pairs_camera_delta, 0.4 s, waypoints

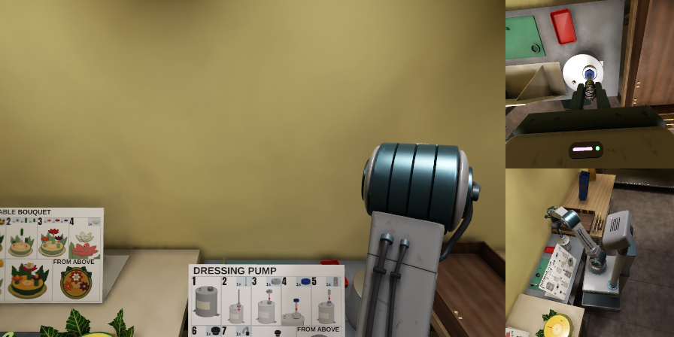R 393 232 686, 0 88 48, 100 0 0, 20. Base. Camera 814, 0 -88 -48

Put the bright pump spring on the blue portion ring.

position x=+0 y=+18 z=+4 rotation rx=-0.5 ry=+0.0 rz=-0.1 grip=-6
